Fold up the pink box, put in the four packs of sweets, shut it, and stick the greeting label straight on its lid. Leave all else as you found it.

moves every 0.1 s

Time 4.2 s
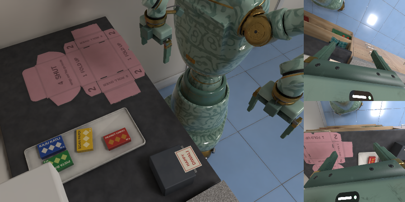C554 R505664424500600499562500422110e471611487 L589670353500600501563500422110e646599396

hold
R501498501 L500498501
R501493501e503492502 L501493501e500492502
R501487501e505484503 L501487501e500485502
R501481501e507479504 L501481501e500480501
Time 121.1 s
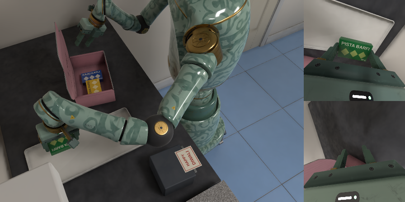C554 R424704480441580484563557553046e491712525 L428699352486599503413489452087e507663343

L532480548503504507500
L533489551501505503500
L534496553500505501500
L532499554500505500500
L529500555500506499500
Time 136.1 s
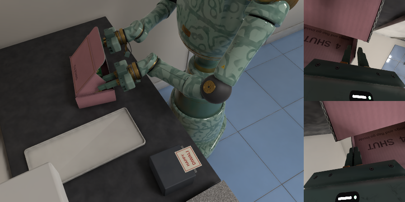C554 R436690460404519477522496403002e530679532 L452693409407520471531504405022e552658377

L523495498501499499500
L536489495500499498500
L527478482501500494500e521487470
L510465468502501488500e509470462
L496454473504502481500e495461465
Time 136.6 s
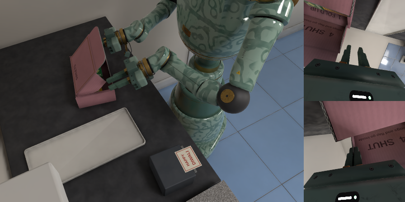C554 R436691461404519478522496402002e530679532 L464682401411535472531503405022e561653365

L487445484505503477500e479458476
L482446501505504477500e465460489
L480453516504504479500
L480472536502503487500
L483492551501501495500
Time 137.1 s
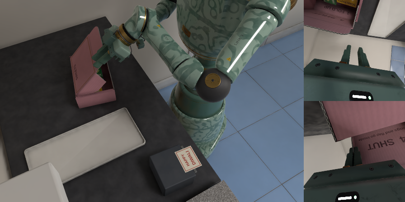C554 R436691461404519478522496402002e530679532 L455660406425564480526500403022e543636363

L492507553e470510537
L502514547
L509515529
L512515512
L512515504
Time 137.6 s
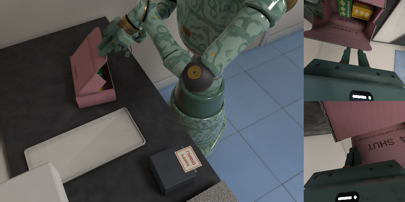C554 R436691461404519478522496402002e530679532 L457667426426564480526500403022e536643376

L511517502
L508521502
L505523502e506505498
L501523500
L497522498
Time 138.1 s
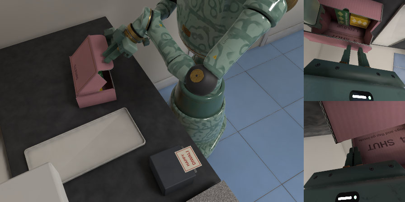C554 R436691461405519477522495403002e530679532 L459677427425563480526500403022e539646376

L494519498
L493514498
L496508498
L499503499
L503496500
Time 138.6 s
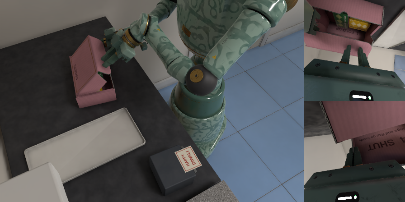C554 R436691461405520478522495403002e530679532 L458681426426564480526499403022e539647377

L505489501
L503488500
R500501501501501499520 L501491500
R501501501 L499495499
R505500503
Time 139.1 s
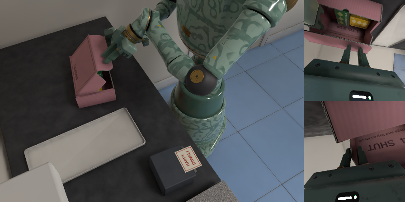C554 R436691461405521478521496402022e530679532 L459676427426564480526500403022e539647377

R519495511
R529491522501500499500 L500500500
R517491530507498497500
R498492532514496495500e491494532
R489492523523493491500e473494524 Le499497498
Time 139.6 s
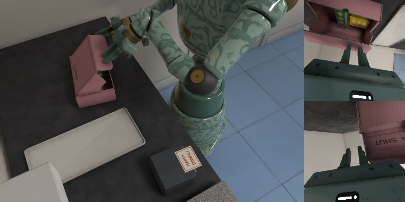C554 R443688473406528478524506403022e535677545 L459676427426564480526500403022e539647377

R488491511530490488500e465495511
R489491505532486487500e461494502
R489491505531484487500e460494498
R489492505529482486500
R488492504528480486500
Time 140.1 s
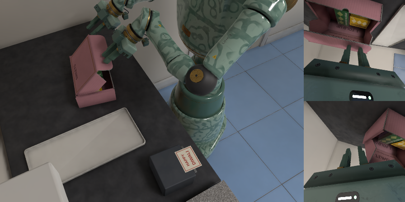C554 R436682478425563482557549434022e514674546 L459676427426564480526500403022e539646376

R489493503526477486500
R489494502525476485540
R489495501523475486540
R488496500521473488540
R487498498520471494540
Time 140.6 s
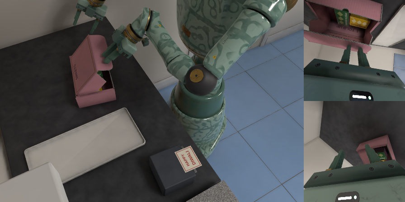C554 R430680479449585487586550487064e494666540 L459676427426564480526500403022e539646376

R485499495519469501540
R484501493517468504516
R484503492517467504500
R484505490517467504500
R483505489517467504500
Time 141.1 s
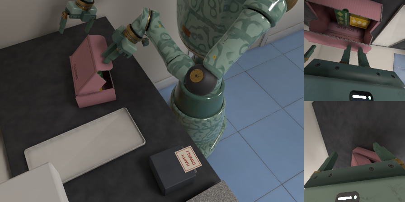C554 R420682474453588488566544561110e481656540 L459676427426564480526500403022e539646376

R483505489517467504500
R484505489516467504500
R484505489516467505500
R484505489516467505500
R486505488516467504500
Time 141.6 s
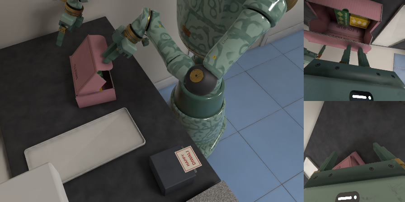C554 R410685468454588488511519598110e474648536 L459676427426564480526500403022e539646376

R488505486516468504500
R491506477513473503500
R494508467510480501500
R502510455506490499500
R509512447502497497500
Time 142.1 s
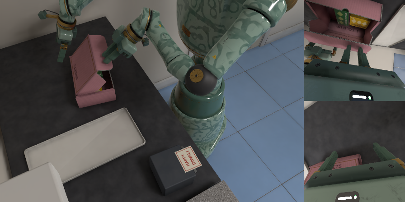C554 R407690451458590489475500597110e470643520 L459676427426564480526500403022e539646376

R511518450501500497500
R509522461500500498500
R506515478500500499500
R503505493
hold
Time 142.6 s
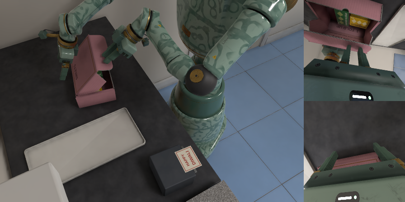C554 R410697437461591490474499597110e473641501 L459676427426564480526500403022e539646376

hold
hold
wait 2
R504511501500499497500
R509520503501498495500 L500501501
R512516504501498496500 L499508504500499500500
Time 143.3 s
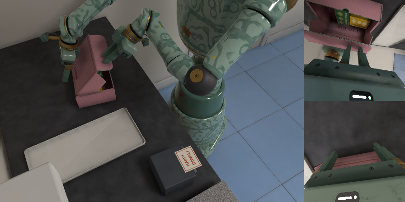C554 R412701437464593490473500596110e474642501 L459676427426564480526500403022e539646376

R512508504501499497500 L499515508500498500500
R508503503 L498518507
R503501501500500499500 L496517502
L495515499501500500500
R501501500500500500500 L495514499
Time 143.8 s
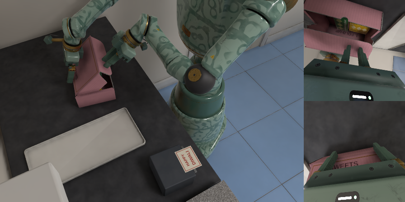C554 R415703438467594490472500596110e474644503 L458684429426564478528499404022e539649380

R500500500499500504500 L497516500e499500501
R500500500497500509500 L499519500
R500499499496500514500 L499520500
R500499500495500517500 L500519500
R500499500495500517500 L503514500
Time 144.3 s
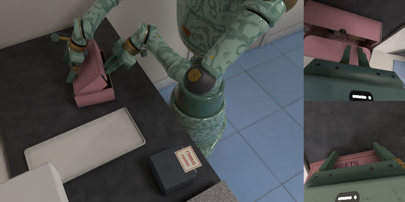C554 R414702438449585485473500596110e475649510 L458694429426564479528500404022e540651381

R500500500496499515500 L504511500
R501500500496499513500 L505508500
R501500500497499511500 L506503500
R500501500498499508500 L513494496e506499491
R500501500499500505500 L520485488
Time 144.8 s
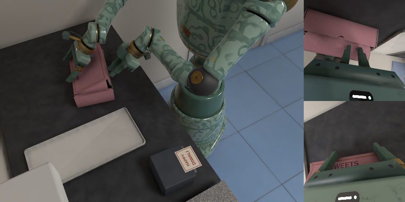C554 R414701438432571480472501596110e478653515 L462697429426564479528500404022e543653380

R500501500499500507500 L523482468
R500500500498499510500 L524485451499501500512e529483456
R500499500497500513500 L530491450493508500500e535475452
R500499500496500514500 L537497456488514499500e540472454
R500499500496500514500 L541499460486517499500e545470459
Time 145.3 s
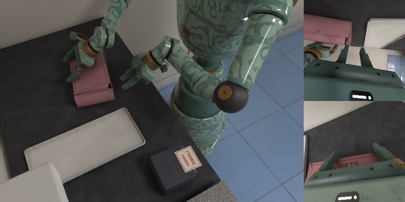C554 R414701438422559478473500596110e480656517 L476691409425563481520494402034e559643358

R500499501496500513500 L542500460485518500500e549468464
R501501500497499509500 L541501460484517501500e551466470
R501504501 L541501460484517501500e553466478
L541500461484517501500e556467484
L541501461484516502500e556469491
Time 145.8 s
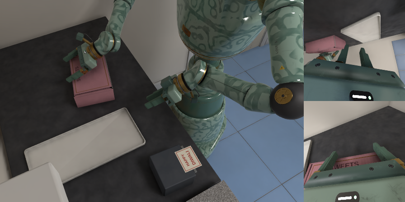C554 R414700438415546475472501596110e482658518 L501691384419558490484462409034e588625343

L540501460484516502500
L540501460483516503500
L540501461483515503500
L540501461483515503500
L539501460483515503500
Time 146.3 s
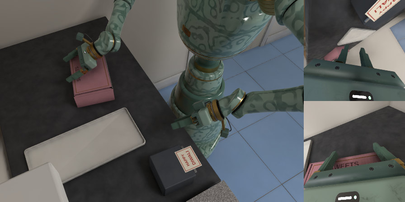C554 R414700438415546475472501596110e482658518 L524692362414551497463435433034e616609344

L539502461483514504500
L539501461482514505500
L539500461482514505500
L540501462482514505500
L539501464483513505500
